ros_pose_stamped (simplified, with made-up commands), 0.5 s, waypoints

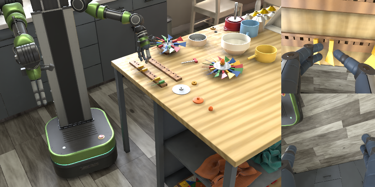R 659 -172 1046, 0 0 -100, 100 0 0, 126, tips 0 -75 146, 12 74 147, -12 74 147. L 305 443 886, -4 0 -100, 98 19 -4, 20, tips 0 19 145, 12 -18 147, -12 -18 146. Base. Camera 1911 -129 1810, -78 26 -56, 35 93 -6
right_pose: {position: {x: 0.6592, y: -0.1722, z: 1.0458}, orientation: {x: -0.707, y: -0.707, z: 0.001, w: 0.001}}
right_gripper: {position: 0.1261}
right_thumb: {thumb_x: 0.0000, thumb_y: -0.0748, thumb_z: 0.1456}
right_index: {index_x: 0.0115, index_y: 0.0736, index_z: 0.1467}
right_middle: {middle_x: -0.0115, middle_y: 0.0736, middle_z: 0.1467}
left_pose: {position: {x: 0.3046, y: 0.4430, z: 0.8863}, orientation: {x: -0.637, y: -0.770, z: 0.015, w: 0.014}}
left_gripper: {position: 0.0204}
left_thumb: {thumb_x: 0.0000, thumb_y: 0.0193, thumb_z: 0.1454}
left_index: {index_x: 0.0115, index_y: -0.0179, index_z: 0.1465}
left_middle: {middle_x: -0.0115, middle_y: -0.0183, middle_z: 0.1461}
base: {forward: 0.0000, left: 0.0000, turn_left: 0.000}

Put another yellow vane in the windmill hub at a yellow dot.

right_pose: {position: {x: 0.6593, y: -0.1720, z: 1.0459}, orientation: {x: -0.707, y: -0.707, z: 0.002, w: 0.001}}
left_pose: {position: {x: 0.3125, y: 0.4366, z: 0.8364}, orientation: {x: -0.628, y: -0.778, z: 0.013, w: 0.011}}
left_gripper: {position: 0.0203}
left_thumb: {thumb_x: 0.0000, thumb_y: 0.0194, thumb_z: 0.1456}
left_index: {index_x: 0.0115, index_y: -0.0185, index_z: 0.1465}
left_middle: {middle_x: -0.0115, middle_y: -0.0185, middle_z: 0.1461}
base: {forward: 0.0000, left: 0.0001, turn_left: 0.000}
